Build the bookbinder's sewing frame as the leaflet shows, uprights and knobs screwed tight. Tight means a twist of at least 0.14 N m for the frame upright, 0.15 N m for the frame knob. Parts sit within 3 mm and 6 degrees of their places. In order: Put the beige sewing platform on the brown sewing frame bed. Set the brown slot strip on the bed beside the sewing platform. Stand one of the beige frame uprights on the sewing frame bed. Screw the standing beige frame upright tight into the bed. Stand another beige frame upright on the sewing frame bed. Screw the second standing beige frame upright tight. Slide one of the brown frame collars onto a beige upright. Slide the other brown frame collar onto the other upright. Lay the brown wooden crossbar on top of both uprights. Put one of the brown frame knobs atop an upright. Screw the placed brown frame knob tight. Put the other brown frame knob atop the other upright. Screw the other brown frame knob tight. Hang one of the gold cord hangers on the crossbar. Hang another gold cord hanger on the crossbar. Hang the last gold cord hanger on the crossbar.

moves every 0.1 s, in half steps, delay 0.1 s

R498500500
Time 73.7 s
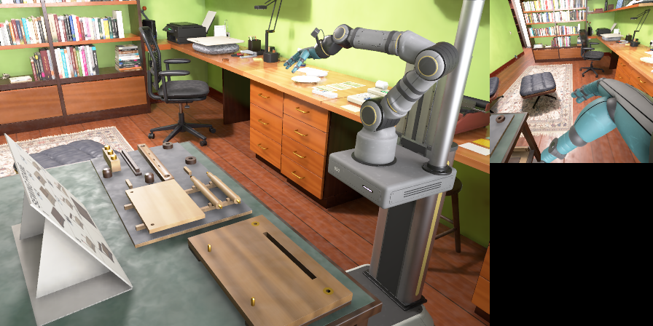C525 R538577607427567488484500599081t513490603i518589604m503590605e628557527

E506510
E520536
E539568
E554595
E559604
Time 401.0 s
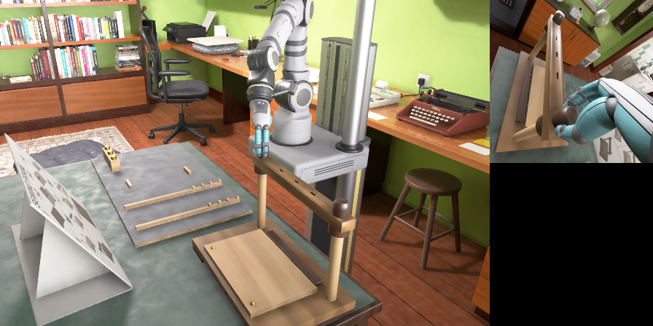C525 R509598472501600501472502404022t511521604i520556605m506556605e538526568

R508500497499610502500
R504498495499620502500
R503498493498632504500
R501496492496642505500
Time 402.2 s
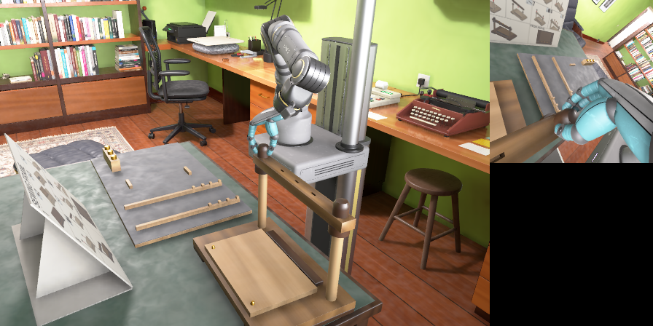C525 R509598471500600500421500561023t513521604i520556605m505559606e521542534

R503498503500388500500t499497500i500503500m500501499
R503496503499364502500t500496500i500504500m500502499e521432612
R500496504499356502500t500496500i500505500m500505499
R500498504499354502500
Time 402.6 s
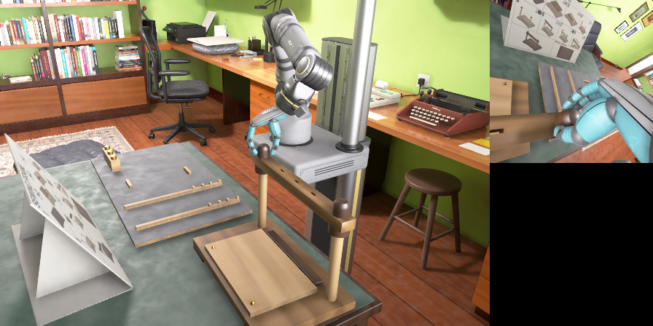C525 R509598471501600500401501511030t513518604i520560605m506561606e524533549

R499500506500356500500m500502500
R501502507500362500500i500501500
R498500504499370502500i500501500m500499500
R495496502497382501500
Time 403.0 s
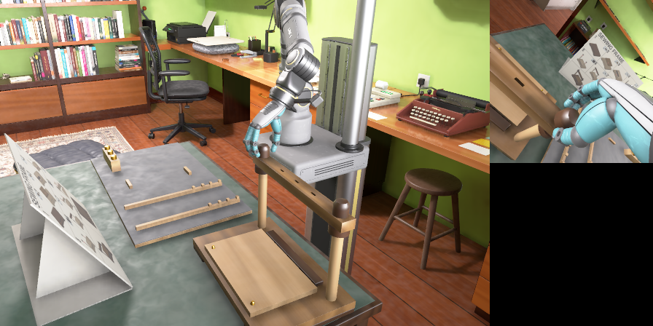C525 R510599472502600502420502440035t513516604i520563605m506564605e535527565

R492494499495390502500
R490492498496396500500
R490494498496396500500
R492494499496392500500
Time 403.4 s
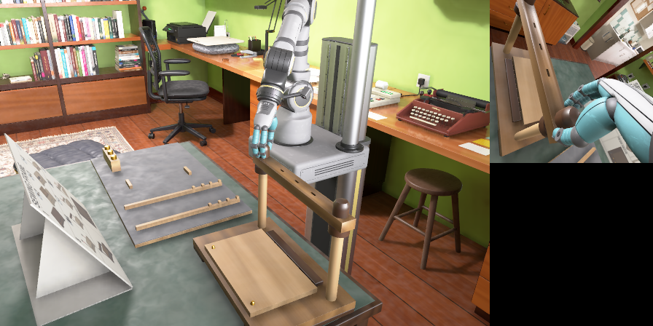C525 R510599472501600502461502408035t513516604i520563605m506564605e539526568

R495496498496380498500
R495496498496368498500
R497498497496358498500
R496498498496352498500
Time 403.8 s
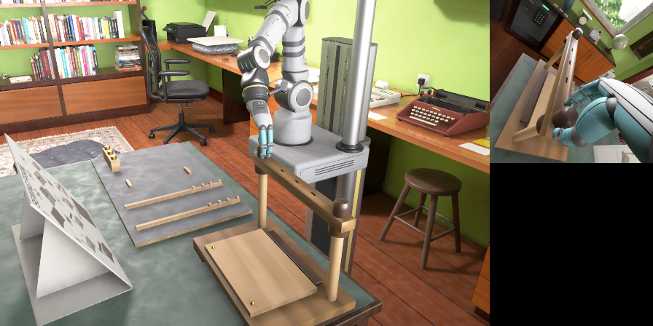C525 R509598472500600501529501404035t513516604i520563605m506564605e527528562

R496498498498350499500
R496500500498350499500
R496500500500352500500
R496502500501356498500t500501500i500499500m500498500
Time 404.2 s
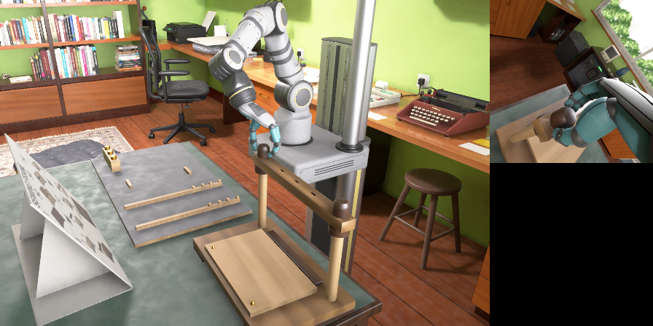C525 R509598471500600500584500445035t513516604i520563605m506564605e514534554

R496502500503386499500t500504500i500495500m500495500
R497502503503426499500m500495500
R497500503502464501500t500504500i500495500m500495500
Rt500503500i500501500m500496500
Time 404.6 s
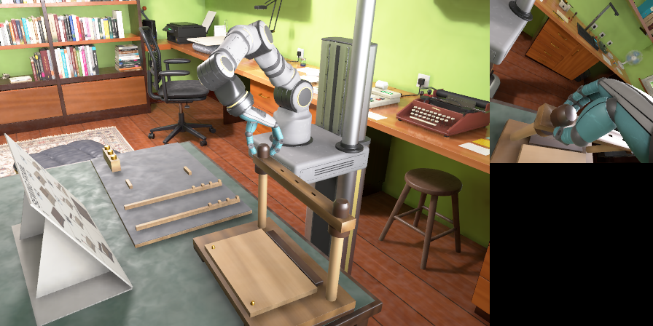C525 R509598471501600500599499510028t513519604i520560605m506559605e505546540

Rt500503500i500501500
R497500501500498500500t500503501m500499500
Rt500502500i500496500m500498499
Rt500506498i499494499m500495498
R499498502500502500500t501509498i499493499m500494498
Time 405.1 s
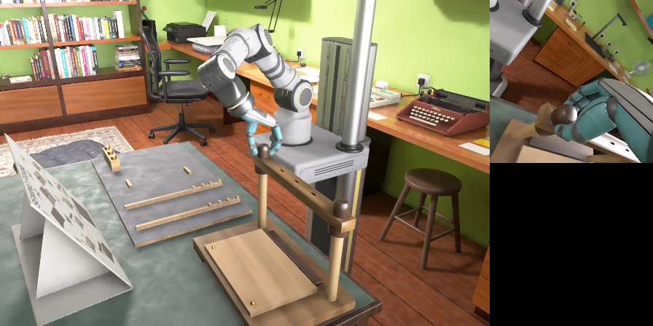C525 R509598471500600500599500514024t513522604i520559606m506557605e504547539

R498498504500536500500
R498498504500580500500t501509498i500493499m499494499
R498498504500618500500
R498498504500640500500t501512497i499492499m500494499
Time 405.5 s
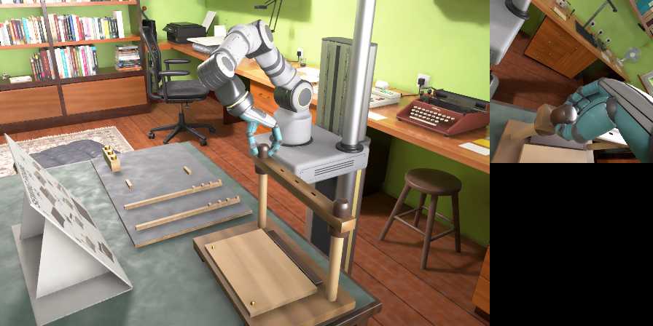C525 R509598471500600500600500493021t512523604i520558606m505554605e505544542

R498498504500648500500i499493498
R498498504498650499500t503511497m500497498
R498498504498652499500t503508498i499496499m500498499
R498498504498650499500t504506499i499498500m500499500
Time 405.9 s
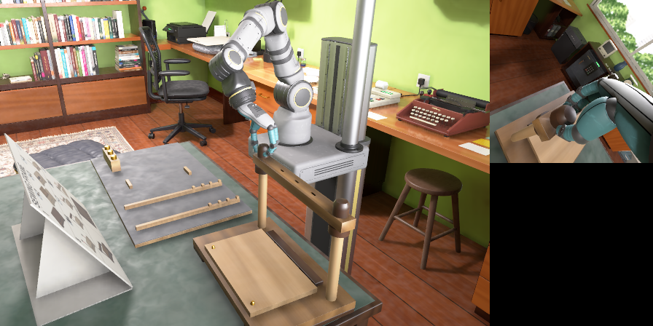C525 R509598471500600501560500420021t511521604i520556605m505553605e521530559

R500498504498642499500t504506499
R501498503498628499500t504505499m500499500
R503498503498618499500t504504499m500500499
R504498502498610499500t503503500i500498500
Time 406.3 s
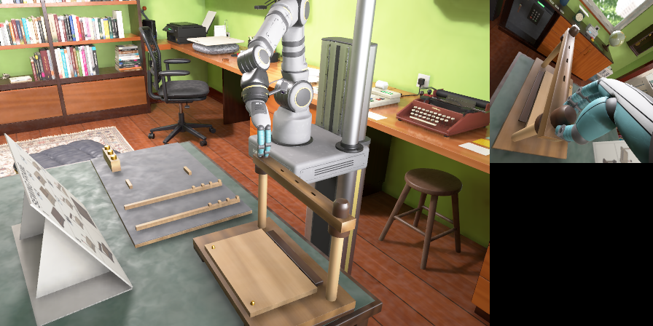C525 R509599472501600501492501400022t512521604i520557606m505554605e535526566

R504498500497606501500
R503498497497604501500t503507499i499497499m500498500
R503500497499610502500t503509498m500496500
R502498496499618502500t503507499m500497500
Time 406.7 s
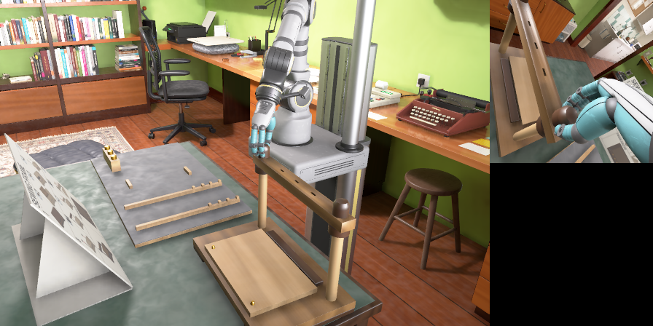C525 R509599472502600502441503420023t512522604i520557606m505556606e538526567

R500496496497628503500t503507498m500496499
R498494495496638505500i500496499m500495498
R498496495496646505500t503507498e414548386
R498496495498650504500t503509498i500495499m500494498
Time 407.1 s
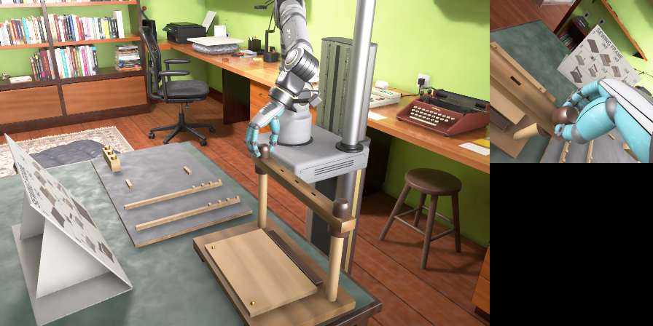C525 R509599472502600501406502467023t512521604i520557605m505556606e530528560

R498498495501652503500t503513497i499494499m500493498
R500498496501650503500
R500498496503618503500t502506499i500498500m500497499
Rt501499500i500501500m500500499
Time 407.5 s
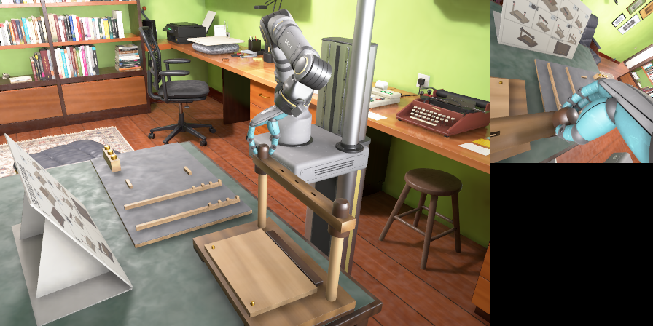C525 R509598471501600499414502551023t511522604i520557606m505557606e520540538

R499498497501502503500t501498500i500501500m500501500
R500500500500438500500t501497500i500502499m500501499
R501498503500390500500t500497500i500502500e509442585
R502498505500364500500t500496500i500504500m500502499
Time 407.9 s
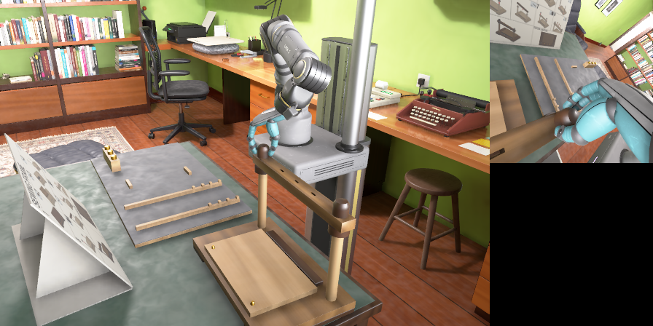C525 R509599471501600499408501539028t512519604i520559605m505560606e521538540

R500498504499354502500t501496500i500504500m500504499
R500500504499352502500m500504499
R499500506499356502500m500502500
R499500506502364501500
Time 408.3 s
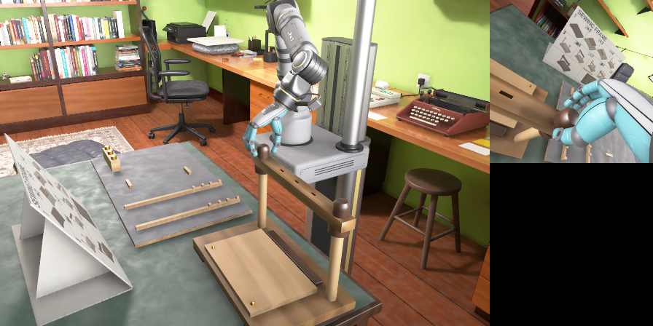C525 R510599471501600500407501464036t512515604i520563605m505564605e528528559

R498500505499374502500
R495498502497382501500
R492494499495390502500
R490492498496394500500
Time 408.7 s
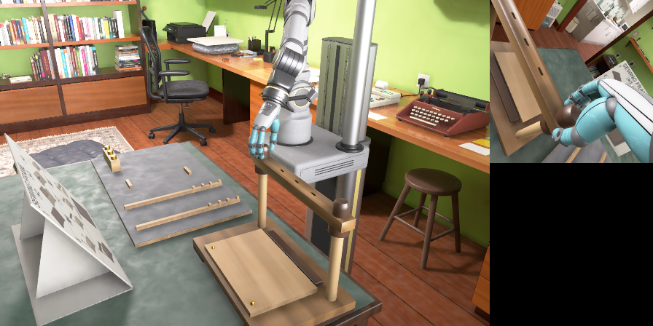C525 R510600472501600503443503418036t513515604i520563605m505564605e538526566

R490492498496394500500
R493494497496390500500
R495496498496380498500
R495498498496368498500
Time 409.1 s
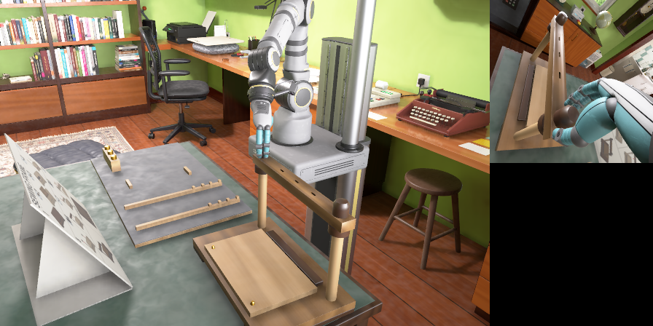C525 R509599472500600502495502400036t513515604i520563605m505564605e537526567

R496498498496358498500
R496498498496352498500
R496498498498350499500
R496498498498350499500
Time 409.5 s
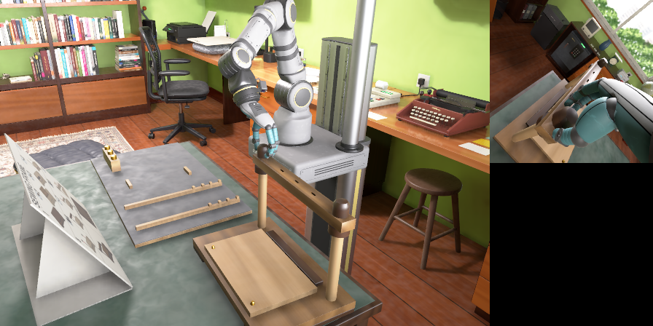C525 R509598472500600500571500430036t513515604i520563605m505564605e518531558

R496500500500352500500
R496502500501356498500t500502500i500498500m500498500
R497502503503388499500t500505500i500495500m500495500
R497502501502428501500m500495500
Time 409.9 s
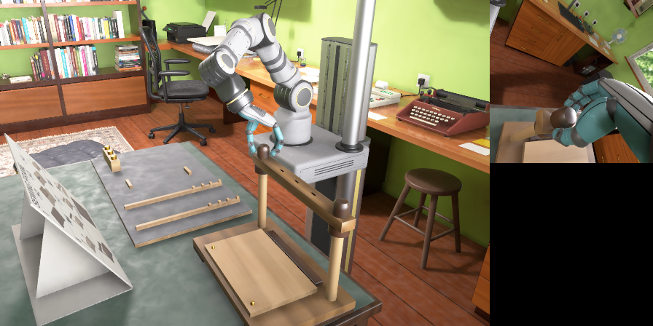C525 R509598471501600499600499498032t513517604i520561605m505562605e505543543

R497500503502464501500t500504500i500495500m500495500
R498500504500488500500t500504500i500499500m500496500
R498500504500528500500t500499500i500499500m500499500
R499500502500576500500t500504499i500497499m500498499
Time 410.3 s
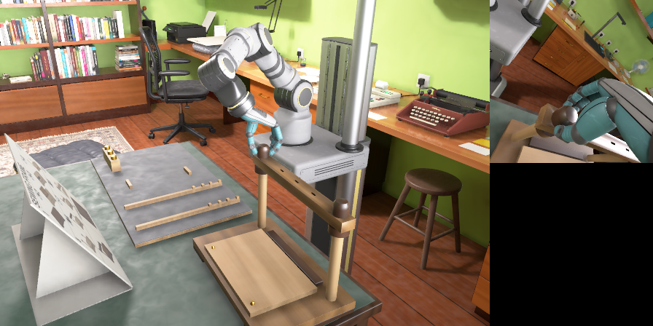C525 R509598471500600500599500513026t513520604i520559606m505557606e504546540

R498498504500616500500t501508498i499495499m500496498
R498498504500640500500t501512497i499494498m500495498
R497498503500648500500t501513497i499494499m500495498
R497498503501650498500t502514497i499493499m500494498
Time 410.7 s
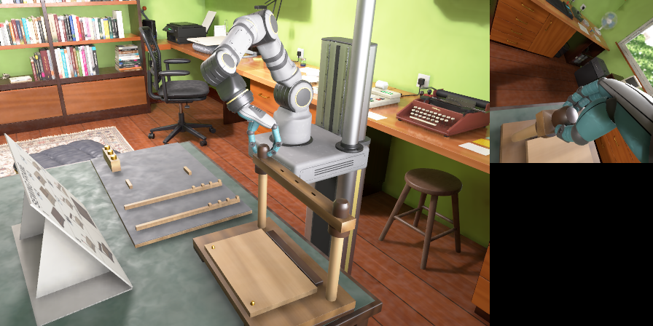C525 R509599471500600500586500449023t512521604i520557605m505556605e512535554

R497498503498650499500t502514496
R498498504498650499500t502516496i499492498m500492498
R498498504497640501500
R498498504498630499500
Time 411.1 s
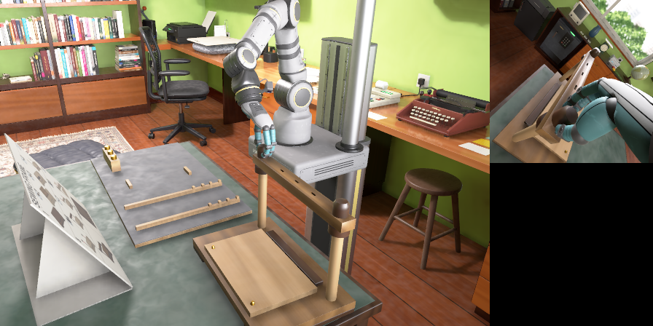C525 R509599472500600501523501403022t512522604i520557605m506556605e530527564

R499498502498618499500
R502498501498610499500
R502498501500604500500
R503498499499604502500t503514496m499492497
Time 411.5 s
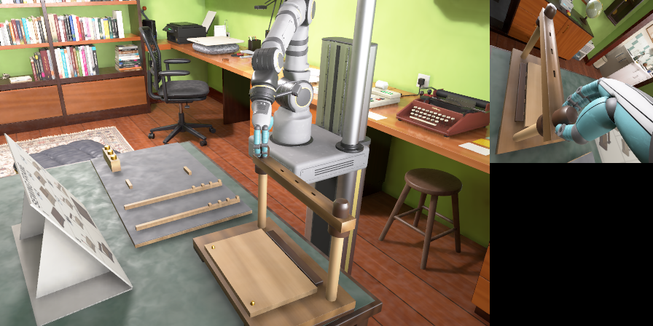C525 R509599472502600501463501407022t512522604i520557605m506557605e539526568

R503498499499610502500
R501498498498618504500
R499496497498628504500
R499496497498638504500
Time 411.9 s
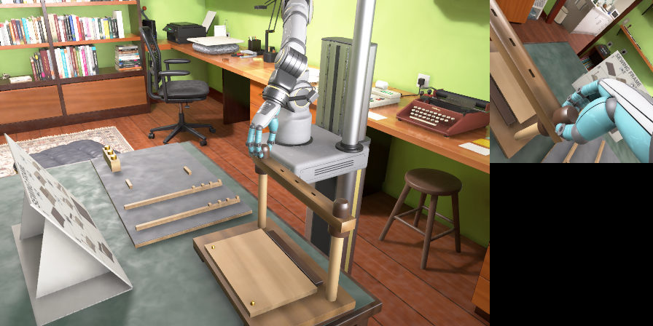C525 R509599472502600501417502444022t513523604i520557605m505557605e533527563

R497496497498646504500
R497496497500650504500
R499498497503650503500
R499498497504648502500
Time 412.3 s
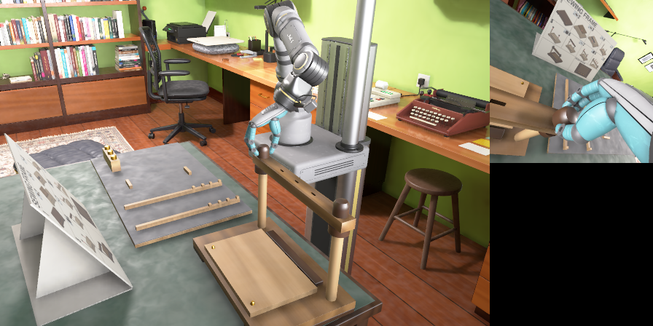C525 R509599472502600499402502518022t512522604i520557605m505557605e522534546

R498498499504614502500
R500498500504572502500
hold
hold
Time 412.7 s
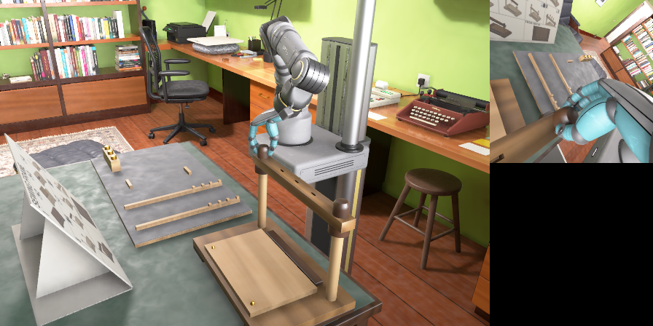C525 R509599472501600499422501563022t512522604i520557605m505557605e520542535

hold
hold
R498498499500498500500t503512497
R498498499500490500500t501505499i499497499m500497499
R498498499500452500500t500499500i500501500m500501500
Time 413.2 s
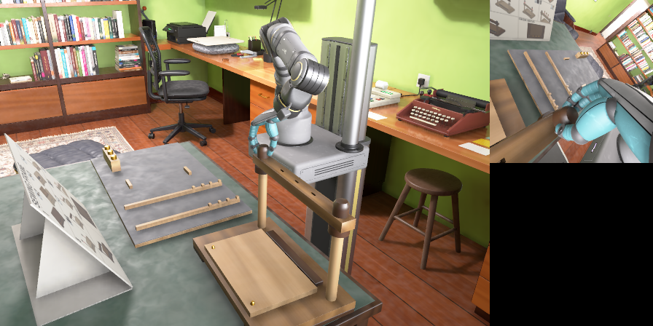C525 R509599472500600499423501564022t513522604i520557605m505557605e520542534

R498498499500410500500t500499500i500501500
R497496501502376501500t500498500i500501500m500502500e513440595
R498496504501360503500t500498500i500502500m500502500
R500498504501354503500t500495500i500505500m500504500
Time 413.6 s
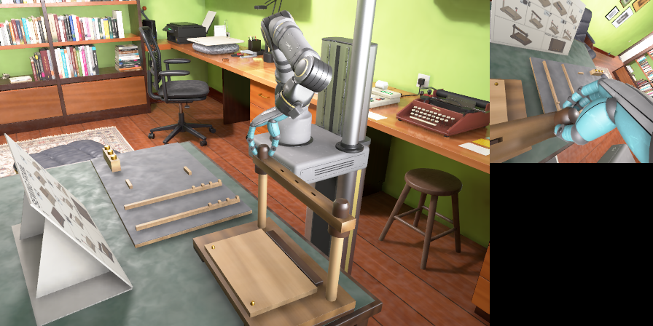C525 R509599471501600499403501525027t513520604i520559605m505560606e522534546

R500498504499354502500
R500500504500358500500m501502500
R498500504500366500500
R497500503499376502500
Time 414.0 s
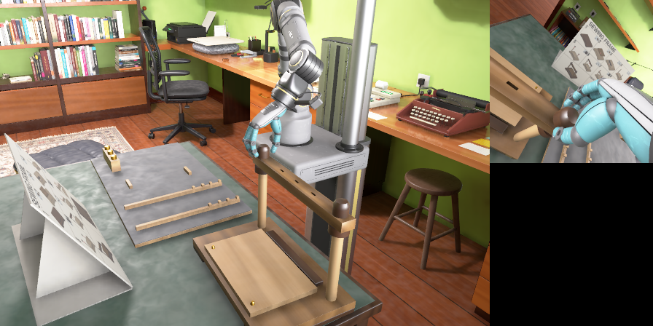C525 R510599472502600501413502451035t513516604i520563605m505563606e533527563

R494496499495386502500
R492494499495394502500
R490492498496396500500
R491494496496394500500
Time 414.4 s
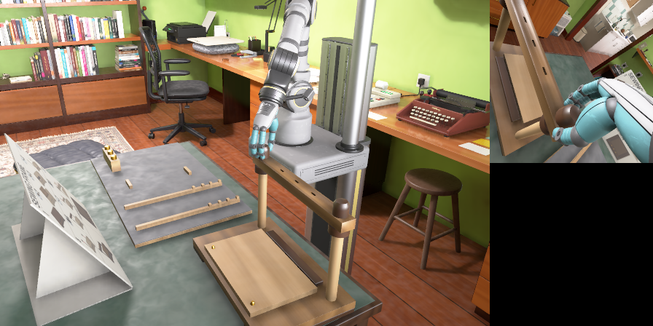C525 R510599472501600502458502409035t513516604i520563605m506563606e539526568

R493494497496390500500
R495496496496378498500
R497496497496366498500
R497498497498356499500
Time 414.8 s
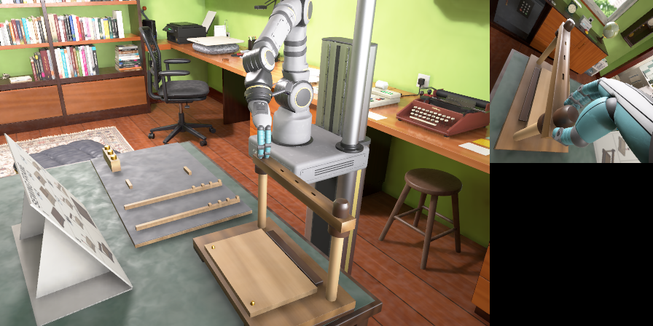C525 R509599472500600501515501401035t513516604i520563605m506563606e530527564

R496498498498352499500
R496498498498350499500
R497500501499350497500
R497500501501352498500
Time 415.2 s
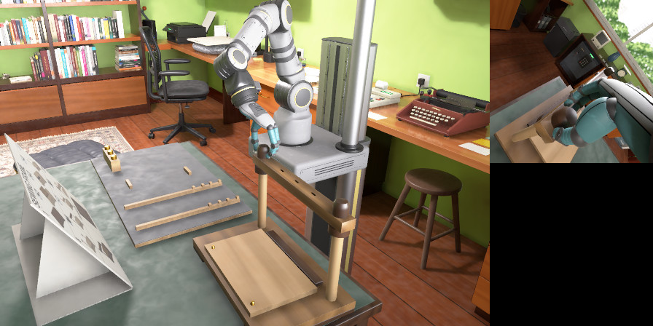C525 R509598471499600500580500440035t513516604i520563605m506563606e513534553

R496502500501360498500t500503501i500497500m500497500
R496502500500396500500t500505501i500495500m500494500
R497502501500436500500t500505500i500495500
R498500504500470500500t500505500i500495500m500495500
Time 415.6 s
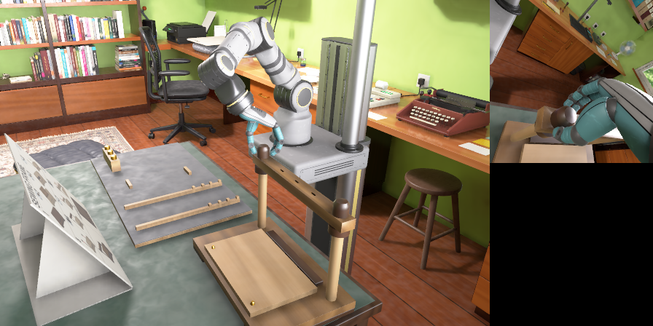C525 R509598471501600499600500501031t513518605i520561605m506561606e505544543

R498498504500494500500t500505499i499497499m500498499
R498498504502538501500t500510498i499496499m500497498
R497498501500586500500t501515496i499494498m500494497
R498498504500624500500
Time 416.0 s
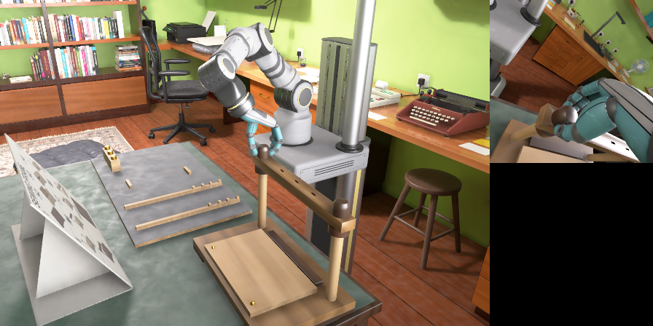C525 R509599471500600500600500505024t513522605i520559605m506558605e505543543

R498498504500642500500t502515496i499492498m499493498
R498498504501648498500m499493498
R498498504501650498500t502516495
R498498504498650499500m500493498
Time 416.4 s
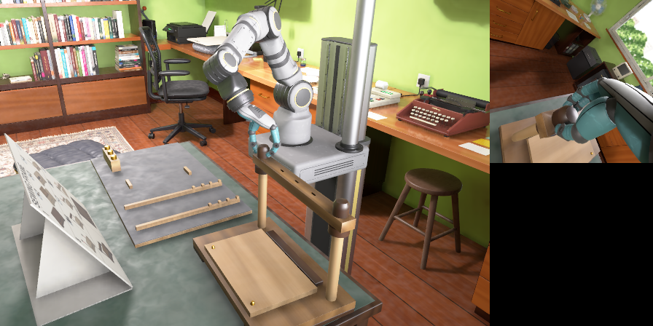C525 R509599471500600500578500437023t513522605i520557605m505557605e517531557

R498498504498648499500
R499498502497636501500
R499498502498624499500
R500498500498614499500
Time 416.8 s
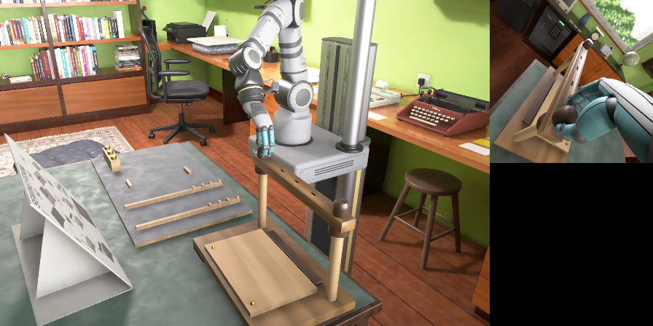C525 R509599472500600501512501401022t512522604i520557605m505557605e534527566

R502498501498608499500
R503498499500604500500
R503498499499604502500
R503498499501610503500
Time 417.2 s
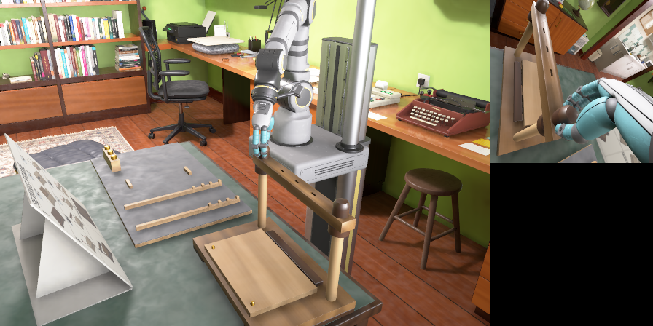C525 R509599472502600501455502411022t512523604i520558605m505557605e539526567

R501498498498618504500
R499496497498630504500e410520430
R497496497498640504500t503514496i498491498m500490497
R497496497498646504500
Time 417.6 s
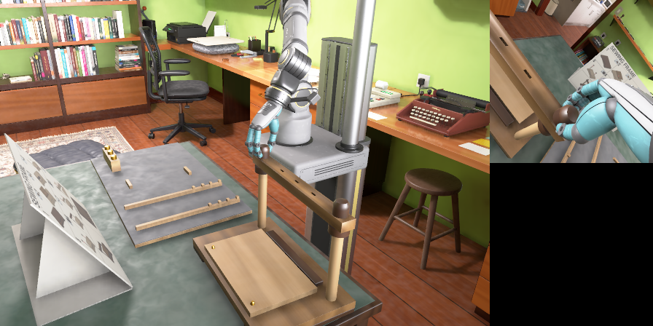C525 R510599472502600501411502454022t512523604i521558605m505558605e529528560

R497496497500650504500
R497496497503650503500
R499498497503646503500t503512497i499494499m500493498
R498498499504608502500t501505499i500498499m500497499
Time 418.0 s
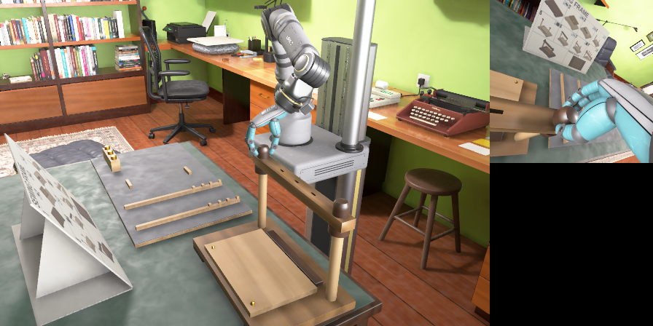C525 R509599472502600499405502530022t512523604i520557605m505557605e520538541

R498498499503560503500t500499500i500501500m500500499
R497498501502488501500i500501500m500501500e497500503
R499498502502428501500t500498500i500502500m500501500
R498498504500386500500t500498500i500503500m500502500
